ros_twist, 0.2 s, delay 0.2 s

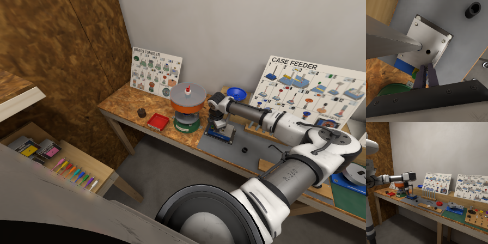R 737 20 59, 12 -16 -98, -79 -61 0, 7. Base. Camera 242 29 667, 60 24 -77, 37 -93 0

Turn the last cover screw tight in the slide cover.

twist: {linear: {x: 0.001, y: 0.000, z: 0.000}, angular: {x: 0.00, y: 0.00, z: 0.32}}
gripper: {position: 0.022}
cmd_vel: {linear: {x: 0.000, y: 0.000}, angular: {z: 0.00}}
